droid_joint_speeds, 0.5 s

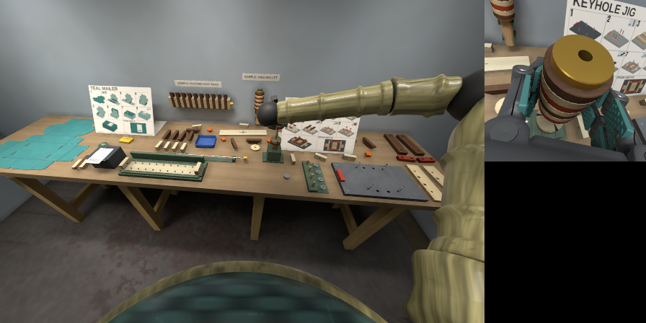R joints 115 37 62 113 -134 -84 -71, 843 -178 246, 76 -37 -53, -43 -90 0, 54. Torso joints 644. Base. Camera 133 0 656, 72 0 -70, 0 -100 0

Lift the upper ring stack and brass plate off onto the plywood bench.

[0.08, 0.01, 0.04, -0.01, 0.09, -0.01, -0.08, 0.60, 0.000, 0.000, 0.000, 0.000]
